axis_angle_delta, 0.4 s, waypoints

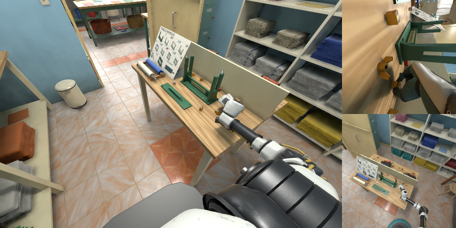R 413 -656 22, -1 -73 -69, 100 -3 2, 4, tips 16 33 125, 17 59 126, 7 45 63, -10 43 56, -22 42 51. Base. Head -29 47. Camera 76 -44 613, 57 -32 -75, -48 -88 1

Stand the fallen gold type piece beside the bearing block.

position: 0.0 0.1 -0.2; rotation: 0.13 -0.61 -0.78 0.7; gripper: 0.0; thumb: 0.2 1.3 -0.4; index: 0.1 -1.2 -0.4; middle: 0.0 0.0 0.0; ring: 0.0 -0.1 0.0; little: 0.1 0.0 0.0
base: 0.0 0.0 0.0
